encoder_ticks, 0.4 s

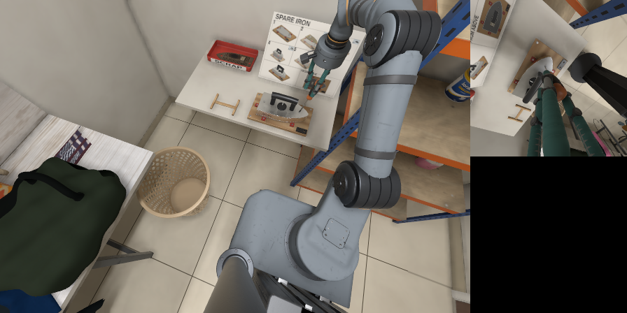R joints 14 -33 43 73 -22 76 11, 635 103 219, 1 -1 -100, -23 -97 1, 38. Torso joints 869. Base. Camera -7 190 829, 37 15 -92, 36 -93 0
2212,1667,2535,2878,1798,2908,2176,38,869,0,0,2048

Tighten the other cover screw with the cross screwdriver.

2205,1671,2531,2894,1808,2899,2807,24,868,0,0,2048
